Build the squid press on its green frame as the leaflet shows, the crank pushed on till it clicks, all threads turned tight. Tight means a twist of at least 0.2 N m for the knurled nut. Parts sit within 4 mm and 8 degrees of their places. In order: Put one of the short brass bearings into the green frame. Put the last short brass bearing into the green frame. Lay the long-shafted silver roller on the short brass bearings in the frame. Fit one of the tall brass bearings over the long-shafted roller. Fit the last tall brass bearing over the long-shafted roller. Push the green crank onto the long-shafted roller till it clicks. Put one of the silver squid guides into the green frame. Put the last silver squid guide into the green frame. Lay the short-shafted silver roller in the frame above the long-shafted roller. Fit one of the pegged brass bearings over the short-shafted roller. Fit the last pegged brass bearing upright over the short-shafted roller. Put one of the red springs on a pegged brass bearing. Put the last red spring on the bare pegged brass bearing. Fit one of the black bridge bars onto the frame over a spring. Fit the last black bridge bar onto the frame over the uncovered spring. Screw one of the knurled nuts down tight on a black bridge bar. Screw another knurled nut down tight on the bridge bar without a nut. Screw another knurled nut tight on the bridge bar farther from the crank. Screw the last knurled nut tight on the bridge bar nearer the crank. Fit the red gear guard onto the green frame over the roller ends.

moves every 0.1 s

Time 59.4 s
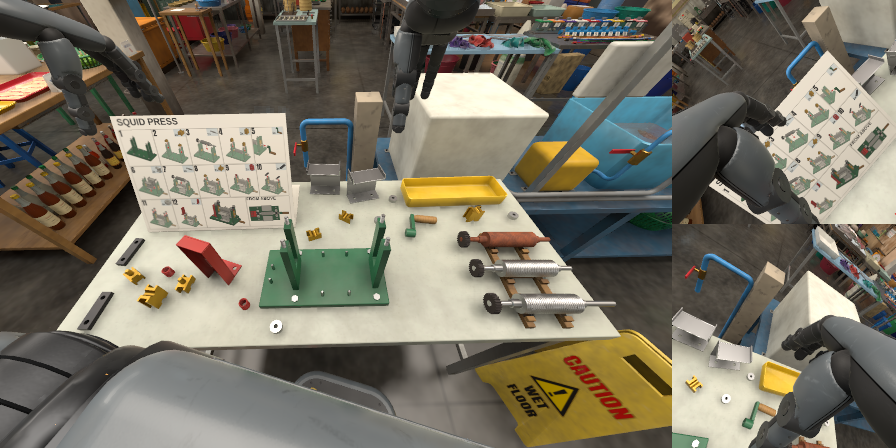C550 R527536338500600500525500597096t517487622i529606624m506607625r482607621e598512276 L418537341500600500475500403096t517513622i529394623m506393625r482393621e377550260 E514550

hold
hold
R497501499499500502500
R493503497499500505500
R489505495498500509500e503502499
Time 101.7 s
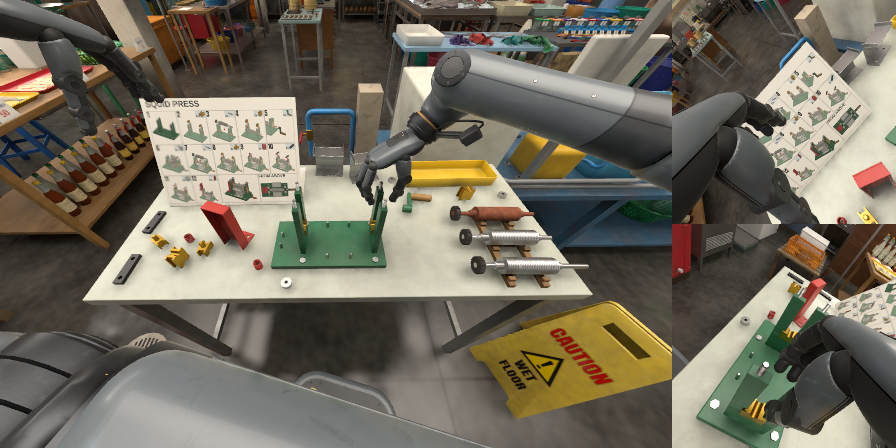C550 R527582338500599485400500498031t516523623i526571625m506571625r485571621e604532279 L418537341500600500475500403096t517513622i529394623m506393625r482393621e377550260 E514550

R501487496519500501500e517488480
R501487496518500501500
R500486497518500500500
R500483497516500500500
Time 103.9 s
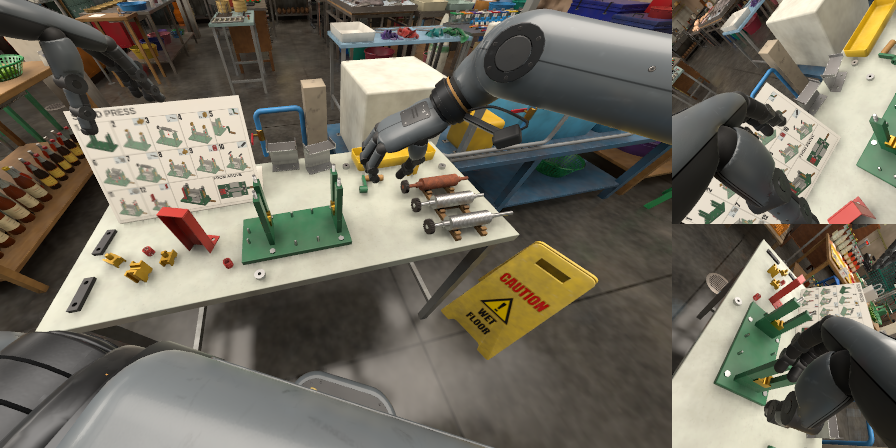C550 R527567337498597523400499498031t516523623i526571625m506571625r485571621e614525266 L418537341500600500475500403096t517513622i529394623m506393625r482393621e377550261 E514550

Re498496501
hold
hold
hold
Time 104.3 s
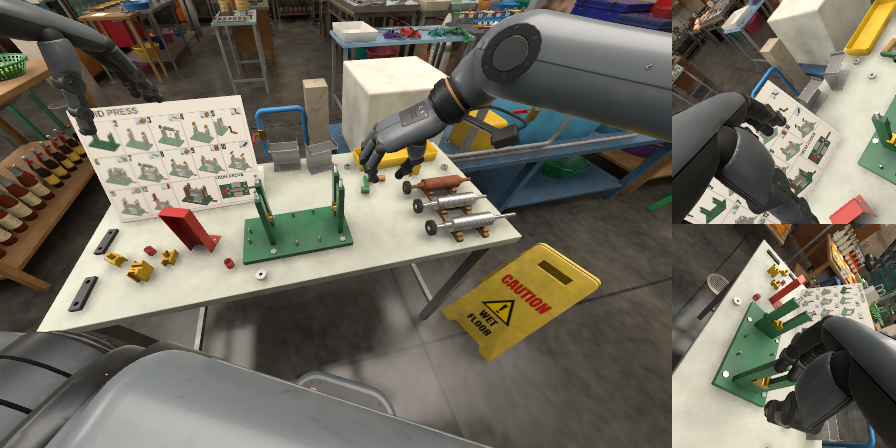C550 R527567337499597522400499498031t516523623i526571625m506571625r485571621e613524266 L418537341500600500475500403096t517513622i529394623m506393625r482393621e377550260 E514550

L501500500
hold
hold
hold
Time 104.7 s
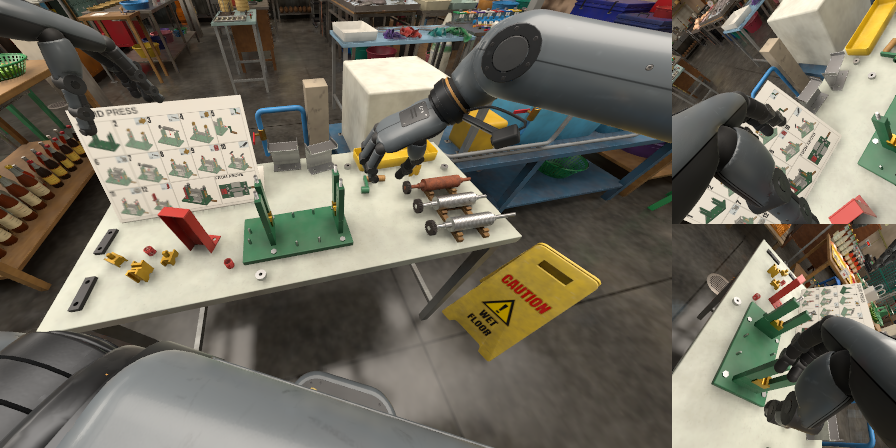C550 R527567337499597522400499498031t516523623i526571625m506571625r485571621e613524266 L418537341500600500475500403096t517513622i529394623m506393625r482393621e377550260 E514550

R505502500500503500500t500496500i500504500m500504500r500504500
R512505502499507500500t500490500i501510500m500510500r499509500
R519509504498511500500t500487500i501512500m500512500r499512500
R524512505497514500500m500509500
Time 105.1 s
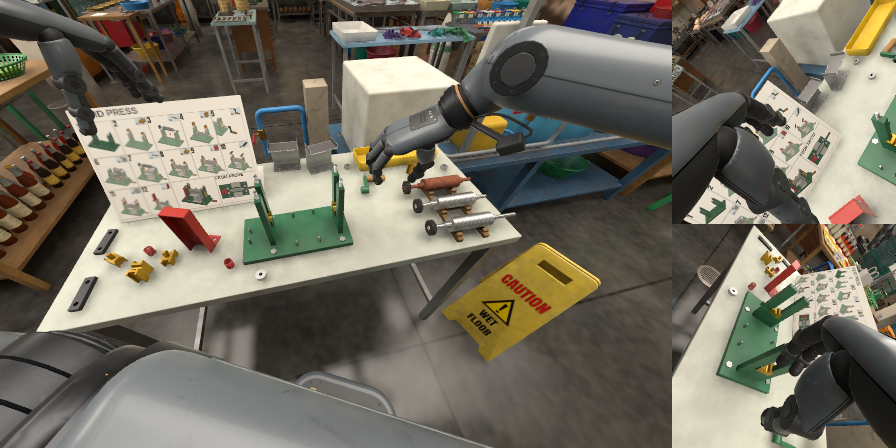C550 R532569338501598521400499507049t516514623i527580625m506580625r484580621e615524263 L418537341500600500475500403096t517513622i529394623m506393625r482393621e377550260 E514550

R528513506497516500500
R529514506497518500500
R530514506498518501500
R529514505498517501500e508499483
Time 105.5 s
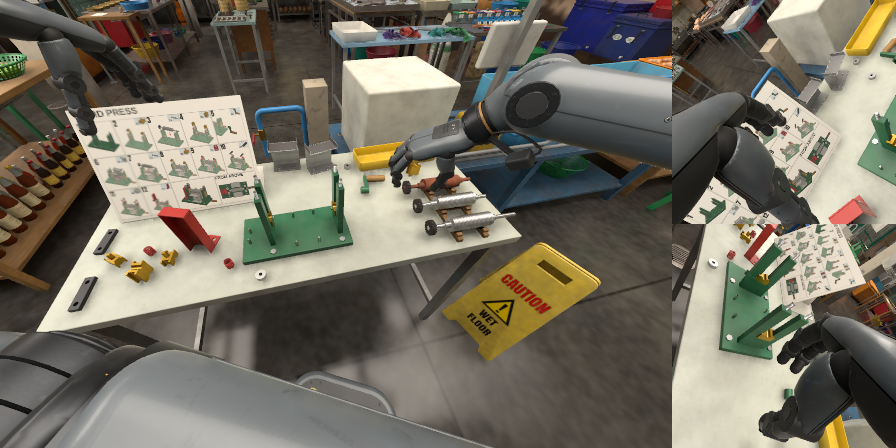C550 R546576341505599515407499536058t516509623i527583625m506584625r484584621e620525256 L418537341500600500475500403096t517513622i529394623m506393625r482393621e377550260 E514550

R529514506497517501500e506498485
R529513506497517501500
R529514506498518501500 L499500500
R529514506498518501500
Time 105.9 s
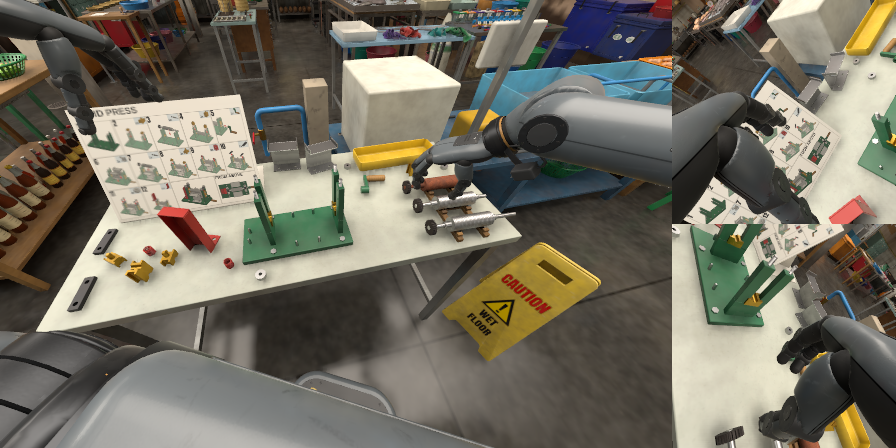C550 R558582343507599510419500559058t516509623i527583625m506584625r484584621e622525250 L418537341500600500475500403096t517513622i529394623m506393625r482393621e377550260 E514550

R530515506498517501500
R531514506498517502500
R531514506498518502500 L501500500
R530514506498518502500
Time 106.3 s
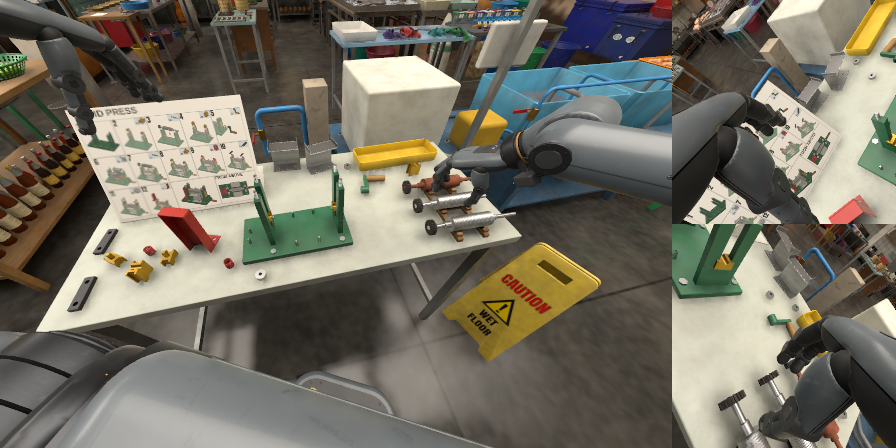C550 R571588345506600505437500578058t516509623i527583625m506584625r484584621e624527246 L418537341500600500475500403096t517513622i529394623m506393625r482393621e377550260 E514550

R530514505498518502500
R530514506499517502500
R530514506499517502500e502501495
R530514505499517502500
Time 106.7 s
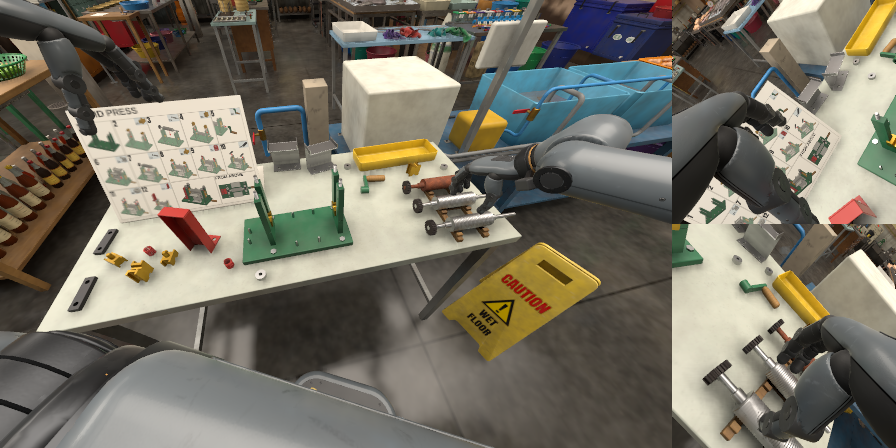C550 R584595348503600501460500591058t516509623i527583625m506584625r484584621e625529243 L418537341500600500475500403096t517513622i529394623m506393625r482393621e377550260 E514550

R529513505499517502500
R526513505499515502500
R520509504500512502500
R513506502500508501500
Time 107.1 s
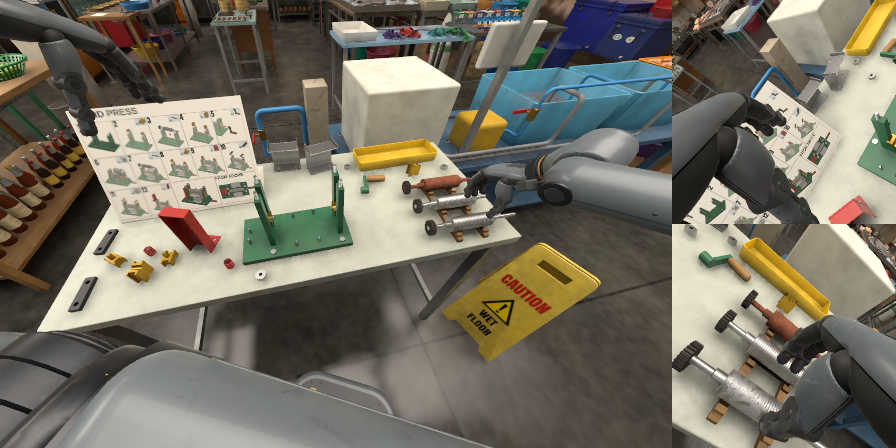C550 R593599349500600500478500597058t516509623i527583625m506584625r484584621e626530242 L418537341500600500475500403096t517513622i529394623m506393625r482393621e377550260 E514550

R506503501500504500500
hold
R500500500
hold
R500498500
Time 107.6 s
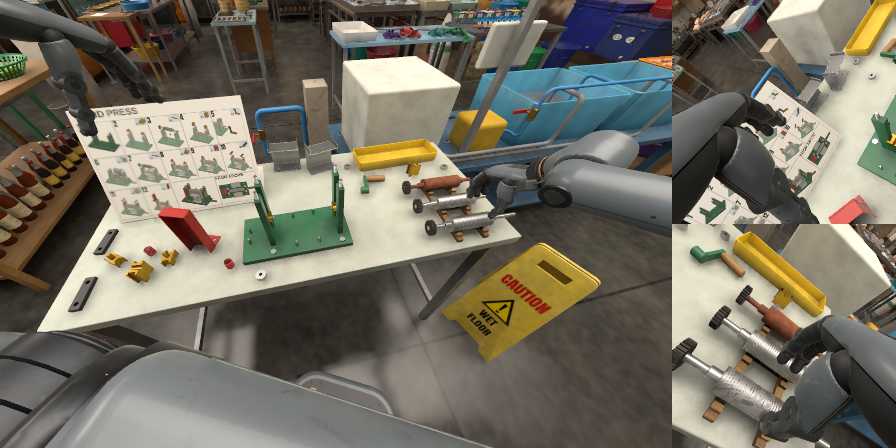C550 R595600350500600500481500598058t516509623i527583625m506584625r484584621e626531242 L418537341500600500475500403096t517513622i529394623m506393625r482393621e377550260 E514550

R499492502
R498486507
R495490520
R492499534
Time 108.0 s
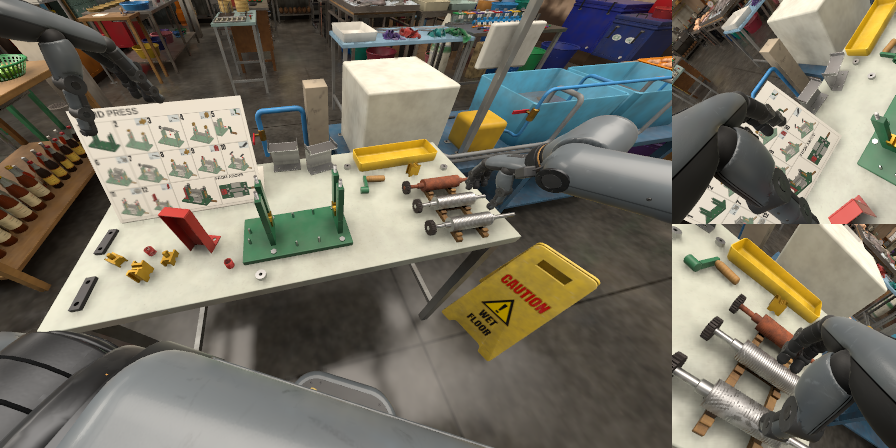C550 R594596356500600500481500598058t516509623i527583625m506584625r484584621e625530246 L418537341500600500475500403096t517513622i529394623m506393625r482393621e377550260 E514550

R489507541e486505541
R490510539 L499501501
R493508529500500500500
R496505518 L500499499
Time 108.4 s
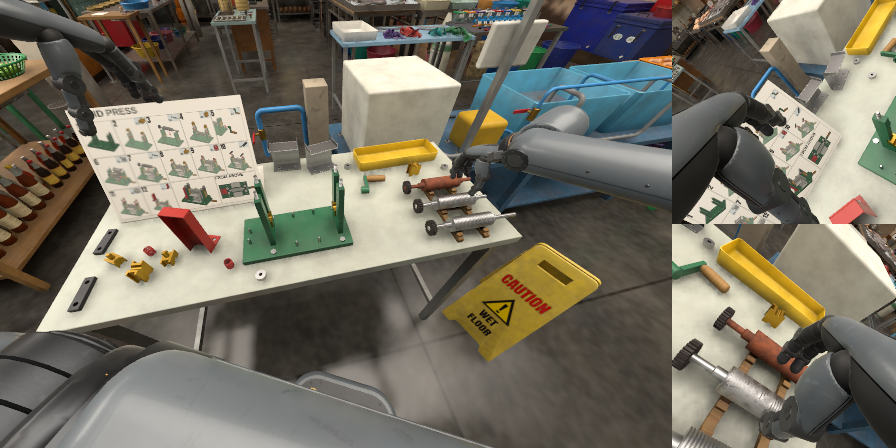C550 R590599369500600499481501598058t516509623i527583625m506584625r484584621e620533260 L418537340500600500475500403096t517513622i529394623m506393625r482393621e377550259 E514550

R499502509
hold
hold
hold
R499491498 L492501496
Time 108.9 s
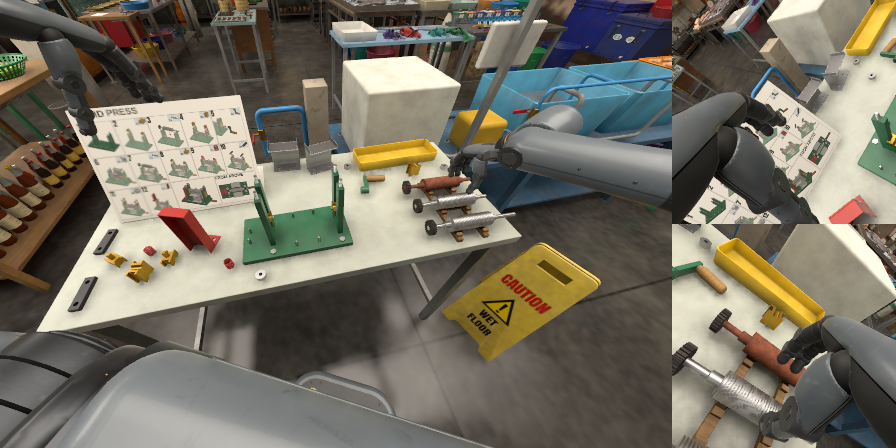C550 R590600372500600499481501598058t516509623i527583625m506584625r484584621e618534263 L418537341500600500475500403096t517513622i529394623m506393625r482393621e377550260 E514550

R498482497500501500500 L483502492
R495477493500506500500 L471503488
R493478488500511500500 L461504484
R490481484500514500500 L455505481e500519486
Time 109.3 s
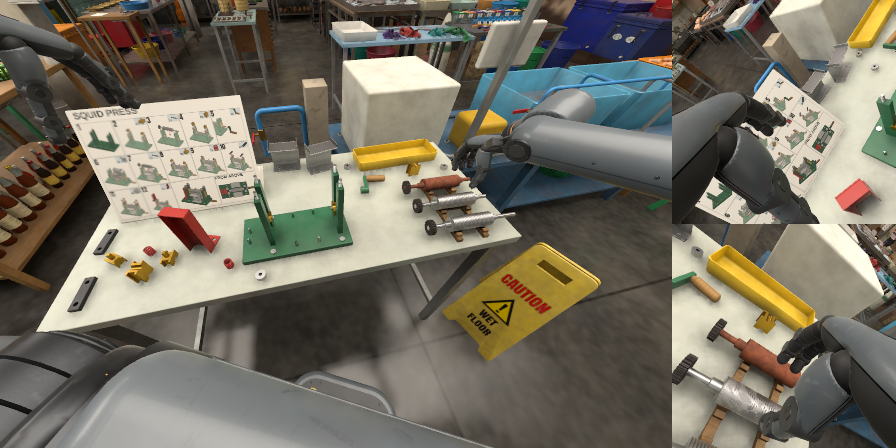C550 R588593369500600499487501599058t516509623i527583625m506584625r484584621e619530259 L409538337500600500475500403096t517513622i529394623m506393625r482393621e377557257 E514550

R488482482500516500500 L454505481e499511478
R487483481500518500500 L454505481e498501470
R488483481500518500500 L454505480e499498471
R488483481500518500500 L453505480e500497474
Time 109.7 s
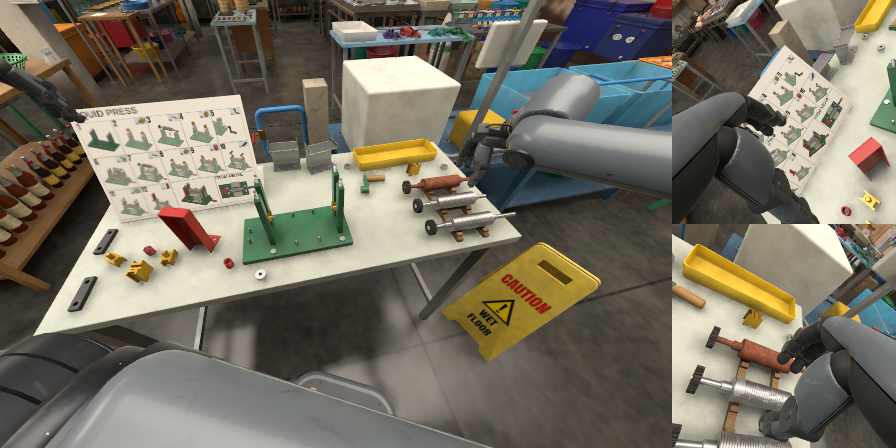C550 R583585362500600500511500599058t516509623i527583625m506584625r484584621e620526255 L389540329500600500475500403096t517513622i529394623m506393625r482393621e377560246 E514550

R488483481500517500500 L454505482e500493476
R488483481499517500500e497489496 L456505483e502496482
R489482481499518500500 L461504484e501500490
R488483481499518500500 L470503487
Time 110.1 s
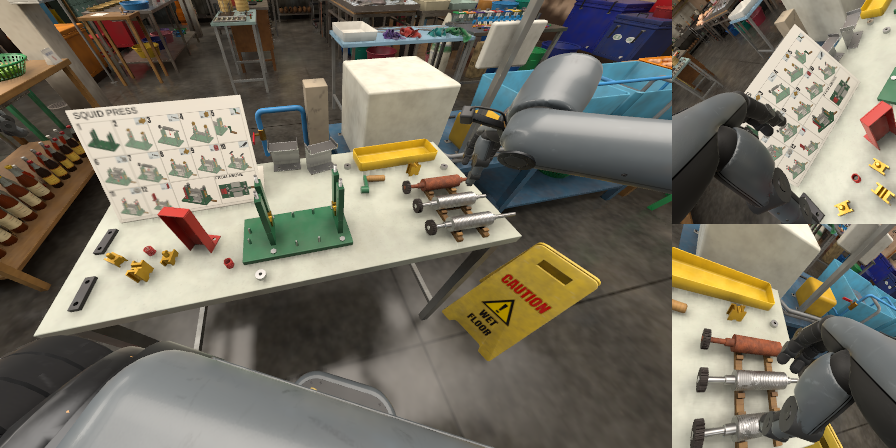C550 R578576353500600500540500592058t516509623i527583625m506584625r484584621e620521254 L368543320500600500475500403096t517513622i529394623m506393625r482393621e377559238 E514550

R487484481499517500500 L480503492
R488483481500517500500 L491501496
R489484481500517500500 L498500499
R489485482499516500500
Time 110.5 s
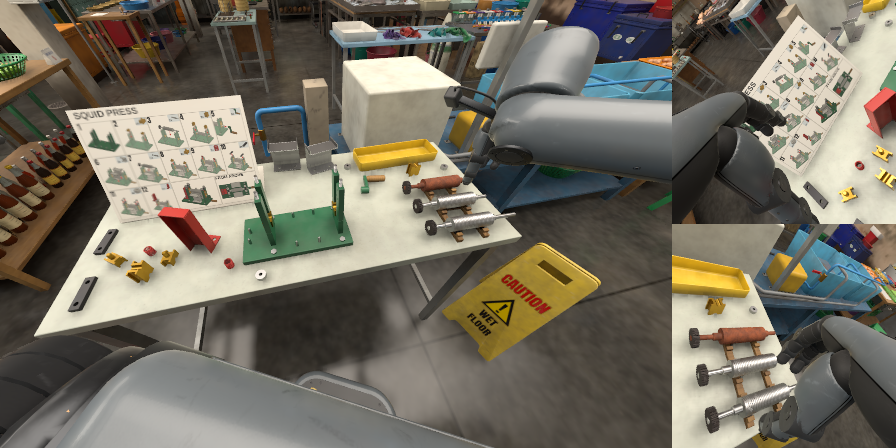C550 R573569344500600500563500578058t516509623i527583625m506584625r484584621e618518254 L362544317500600500475500403096t517513622i529394623m506393625r482393621e377559237 E514550

R489485484499514500500
R491489488499511500500
R494493492499508500500
R497497496
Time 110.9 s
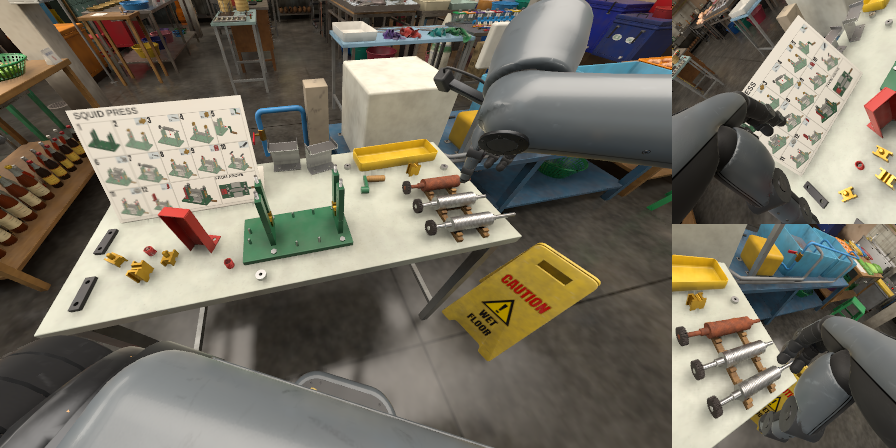C550 R569564339500600500575500566058t516509623i527583625m506584625r484584621e615515256 L362544318500600500475500403096t517513622i529394623m506393625r482393621e377559238 E514550

hold
hold
hold
R498500499500497500500 L500503500500503500500
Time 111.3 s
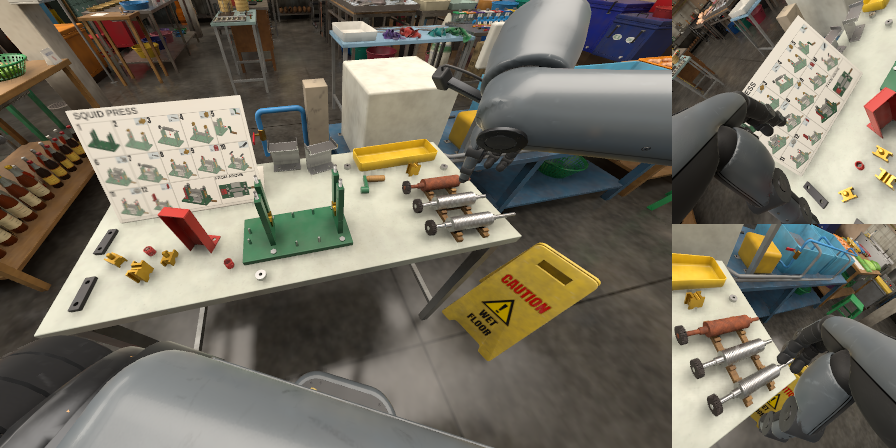C550 R569564338500600499575500566058t516509623i527583625m506584625r484584621e615514257 L362544318500600500475500403096t517513622i529394623m506393625r482393621e377559238 E514550

R494500499500493500500 L500508500500507500500
R491499499500489500500 L500513500500511500500
R488500498500485501500e503499493 L500516500500514500500
R486500497500483500500e503499492 L500519500500517500500e501500496
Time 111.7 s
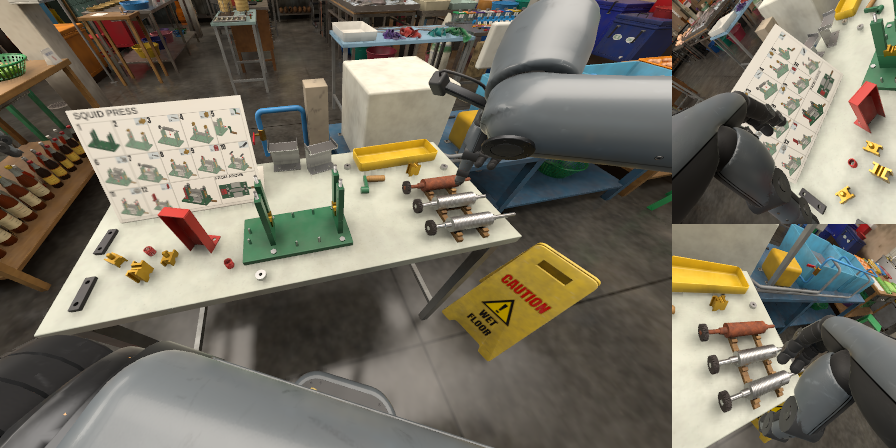C550 R564564338500600499562501579058t516509623i527583625m506584625r484584621e616514255 L362550318500600500458500409096t517513622i529394623m506393625r482393621e377561238 E514550

R486499497500482500500e503500493 L500520499500518500500e500495493
R486500497500482500500 L500520499500517500500e500497496
R486500498500482501500 L500519499500517500500
R485500498500483501500 L500519500500517500500
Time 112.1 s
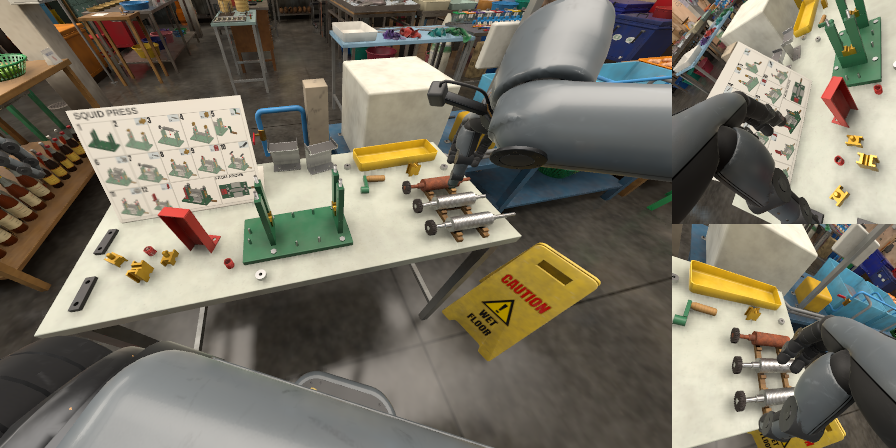C550 R558564337500600499539501592058t516509623i527583625m506584625r484584621e617515252 L362558317500600500436500423096t517513622i529394623m506393625r482393621e377560237 E514550

R485500498500483500500 L500517500500515500500
R485500497500482500500 L500513500500512500500e499498503
R486500497500482500500 L500509500500508500500e499494499
R487500497500482501500 L500504500500504500500
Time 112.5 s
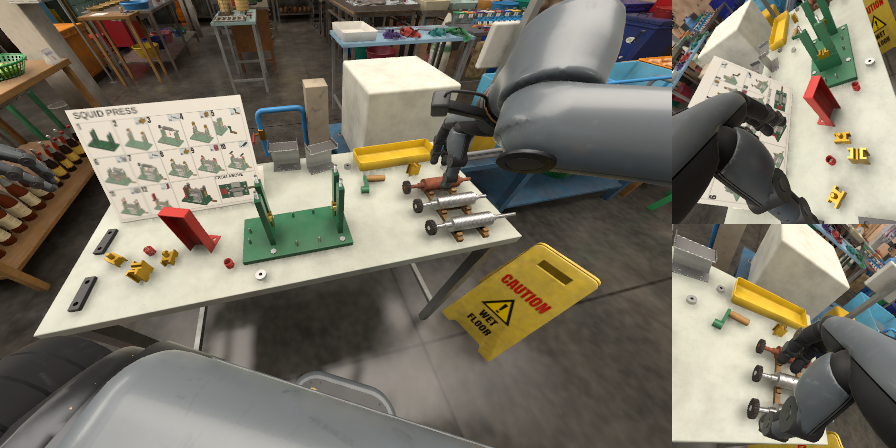C550 R552564336500600499513501599058t516509623i527583625m506584625r484584621e618516251 L362564317500600500424500435096t517513622i529394623m506393625r482393621e377560237 E514550

R486500497500482501500
R486499498501482500500
R485500498500482500500
R485500498500483500500
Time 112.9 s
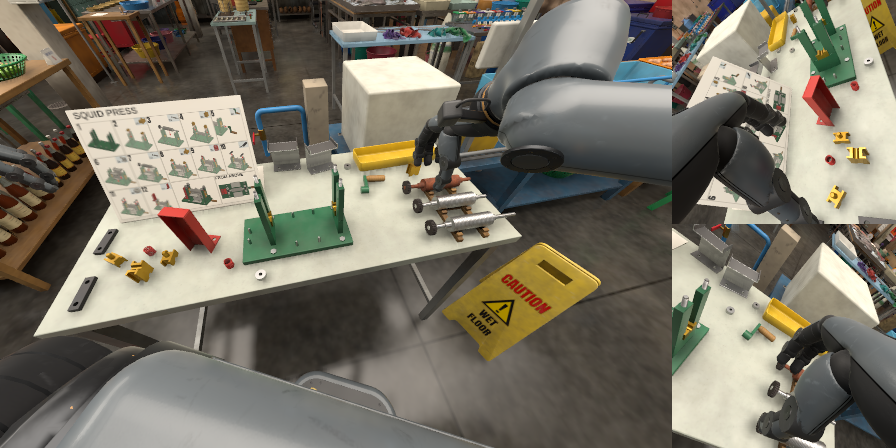C550 R545564335500600499486501599058t516509623i527583625m506584625r484584621e619517251 L362564318500600500424500435096t517513622i529394623m506393625r482393621e377559237 E514550

R485500498500482501500
R486499497500482501500e499499501
R486500497500482500500e498498502
R486500497500483500500
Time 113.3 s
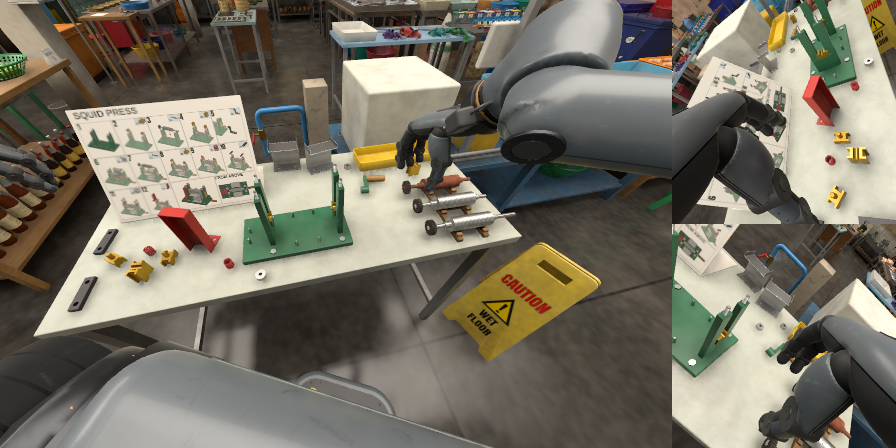C550 R539564334500600500460501592058t516509623i527583625m506584625r484584621e618517252 L362563318500600500424500435096t517513622i529394623m506393625r482393621e377559237 E514550

R486500498500483500500
R486500498500482501500
R485500498500482501500
R485500497500482500500
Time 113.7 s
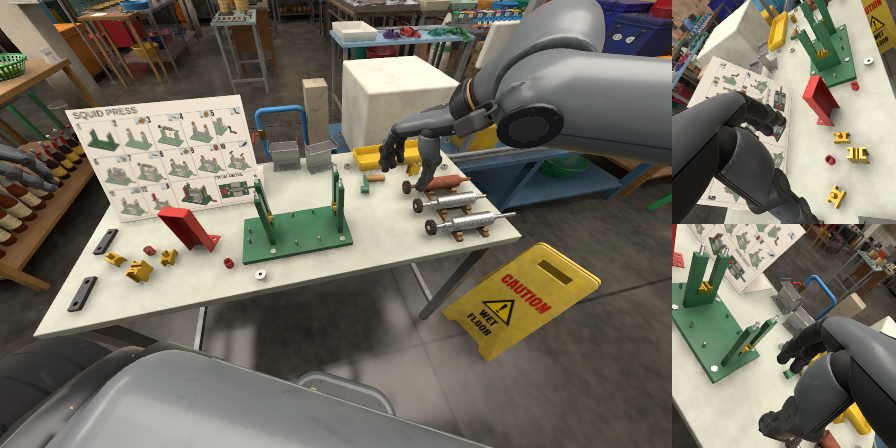C550 R533564333500600499437500578058t516509623i527583625m506584625r484584621e618518255 L362563318500600500424500435096t517513622i529394623m506393625r482393621e377559237 E514550

R486499497500482500500
R487500498500483500500
R488500498500485500500
R491500498500489500500
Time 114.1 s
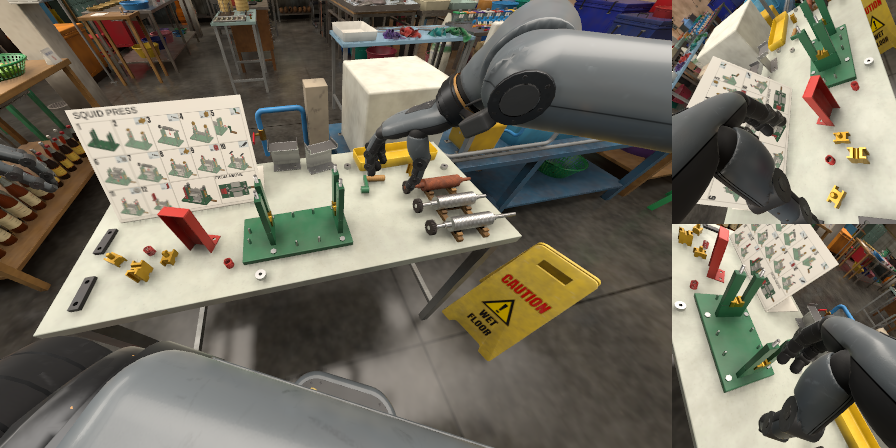C550 R528564332500600499422500562058t516509623i527583625m506584625r484584621e616519259 L362563318500600500424500435096t517513622i529394623m506393625r482393621e377559237 E514550

R493500499500492500500e497499505
hold
hold
hold
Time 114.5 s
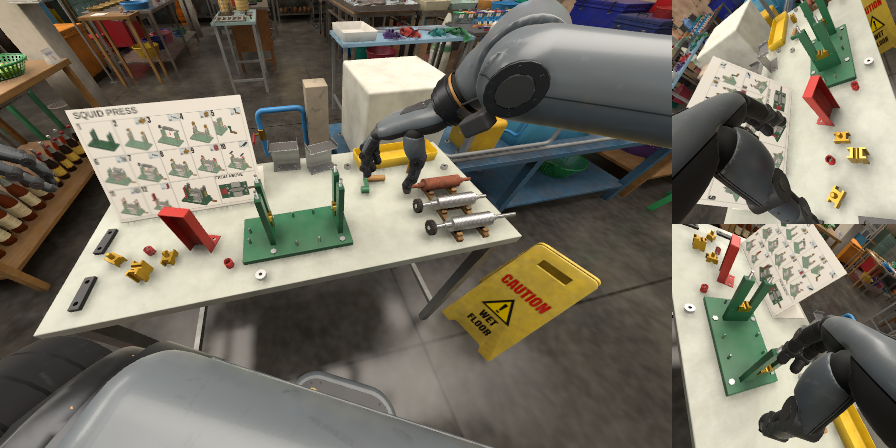C550 R526564332500600499417500556058t516509623i527583625m506584625r484584621e615519261 L362563318500600500424500435096t517513622i529394623m506393625r482393621e377559237 E514550

R509504502500503500500
R520510505500506500500
R532516509500510500500
R541521512500513500500
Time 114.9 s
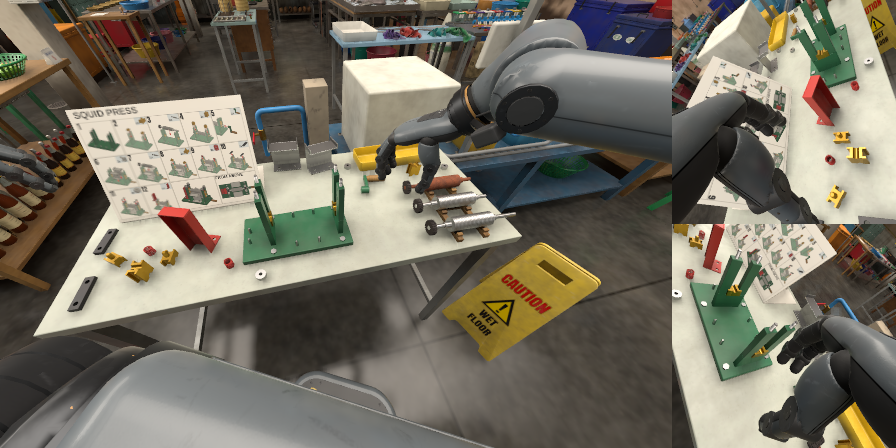C550 R536569334500600500424500565058t516509623i527583625m506584625r484584621e618521257 L362564318500600500424500435096t517513622i529394623m506393625r482393621e377559237 E514550

R546524513500515500500
R547525513500515500500e511506479
R548525513500515500500
R548524513500516500500
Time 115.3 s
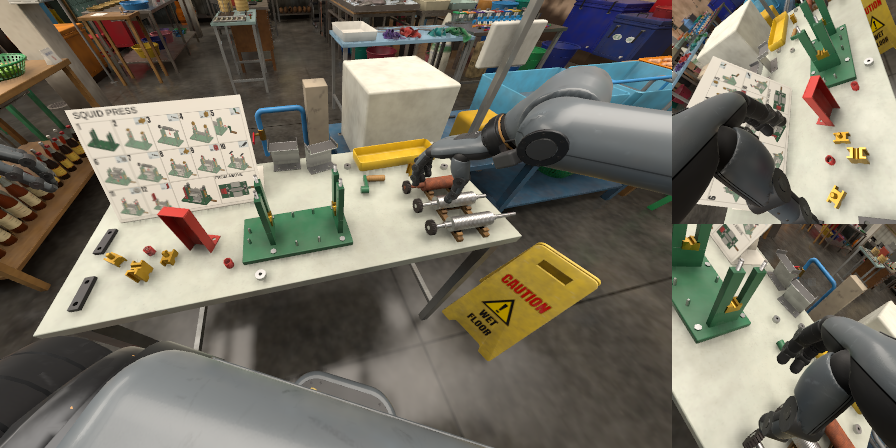C550 R554578339500600499438500579058t516509623i527583625m506584625r484584621e623524249 L362563318500600500424500435096t517513622i529394623m506393625r482393621e377559237 E514550

R547524513500516500500
R548525514500516499500 L500499499
R548525514500515499500 L501500500
R548525513500515499500
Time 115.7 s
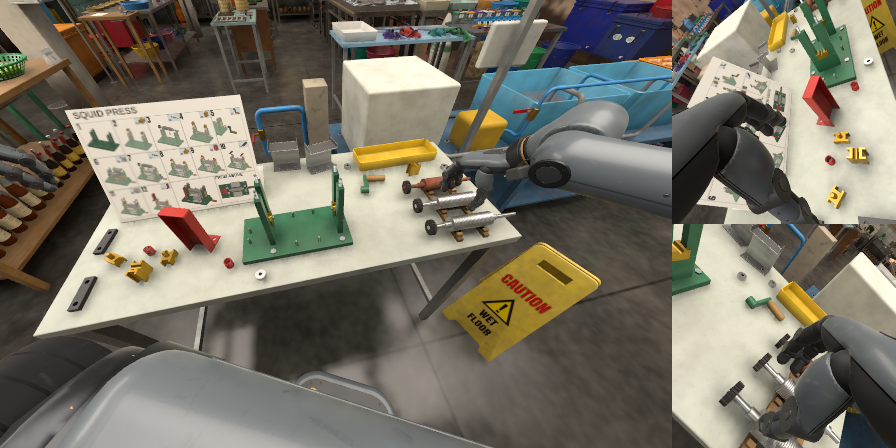C550 R577590346500600499461501592058t516509623i527583625m506584625r484584621e625528244 L362563318500600500424500435096t517513622i529394623m506393625r482393621e377559237 E514550

R546524513501515500500e503506495 L500500500
R542522512501514500500e502505498
R533516509500511500500e501504500
R522511506500507499500
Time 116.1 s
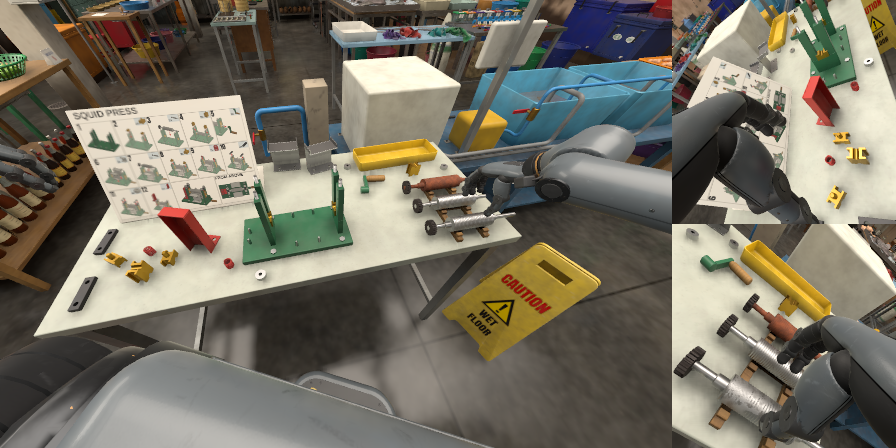C550 R593599350499600499479501598058t516509623i527583625m506584625r484584621e626531243 L362563317500600500424500435096t517513622i529394623m506393625r482393621e377559237 E514550

R510505503
R503502501500501500500
R500500500
hold
hold
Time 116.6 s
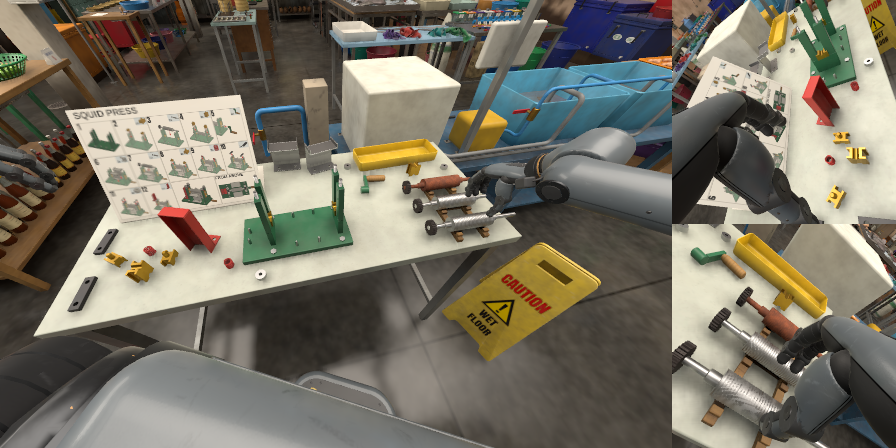C550 R594600351500600499480501598058t516509623i527583625m506584625r484584621e626532243 L362563317500600500424500435096t517513622i529394623m506393625r482393621e377559237 E514550

hold
hold
R499499500
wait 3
R500507500
R500516500
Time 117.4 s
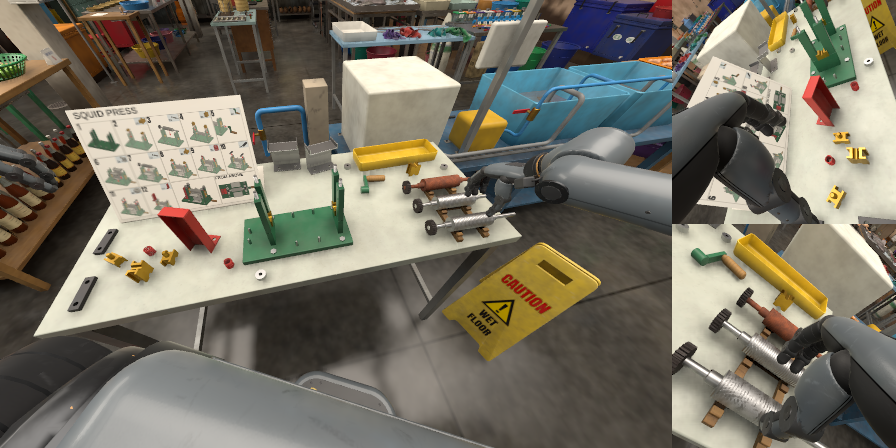C550 R594600351500600499480501598058t516509623i527583625m506584625r484584621e626532244 L362563317500600500424500435096t517513622i529394623m506393625r482393621e377559237 E514550

R500525499
R499530499
R500529499
R500523500501501499500
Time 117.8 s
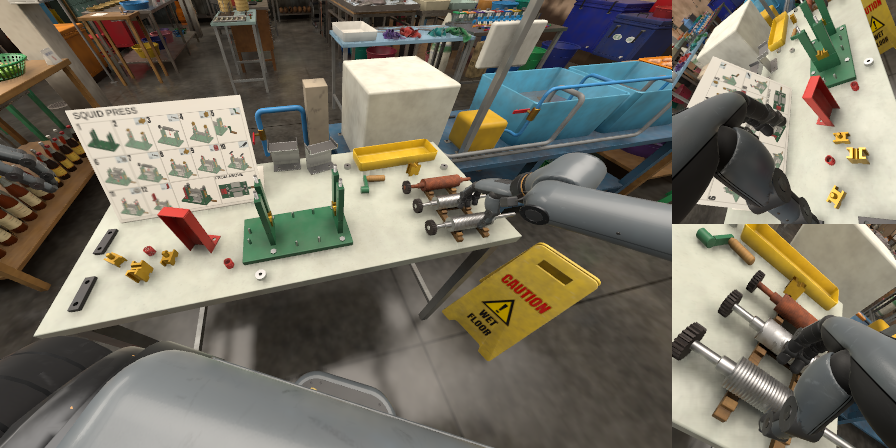C550 R594612351500600499480501598058t516509623i527583625m506584625r484584621e626536245 L362563317500600500424500435096t517513622i529394623m506393625r482393621e377559237 E514550

R500517500
R500512500500500500500
R501506500
R500502500
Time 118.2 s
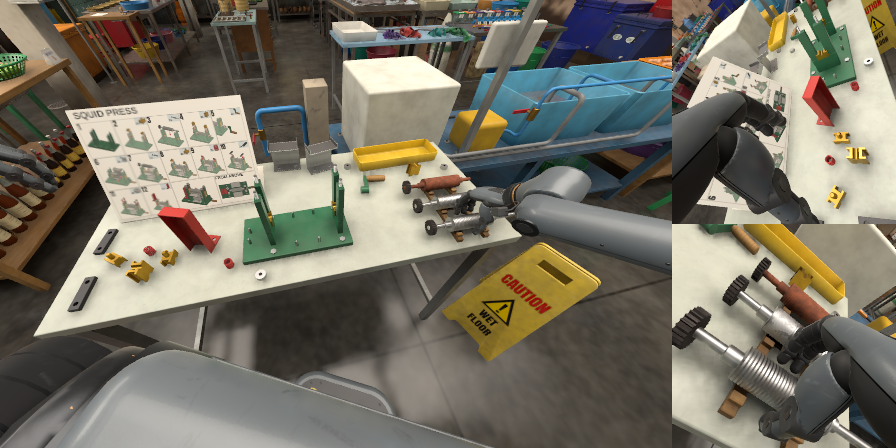C550 R594618351500600499481501598058t516509623i527583625m506584625r484584621e626539246 L362563317500600500424500435096t517513622i529394623m506393625r482393621e377560237 E514550

hold
Rt501505500i500497500m500497500r500497500
Rt501510500i499492500m500492500r501492500
Rt500513500i499488500m500488500r501488500
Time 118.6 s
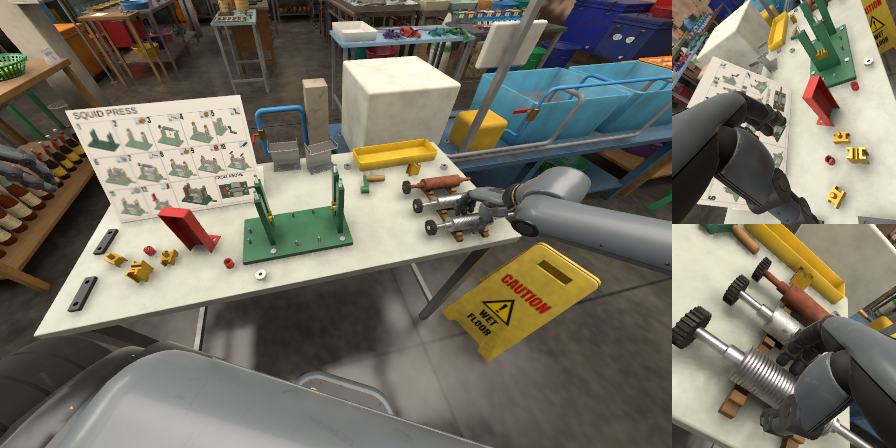C550 R594618351500600499481501598046t517516623i526578625m506579625r485579621e626539246 L362563317500600500424500435096t517513622i529394623m506393625r482393621e377560237 E514550

Rt500511500i499488500m500488500r501488500
Rt500510500i499489500m500489500r501489500
Rt501506499i500496499m500499499r500499500
Rt502525493i499489496m500496497r500496499
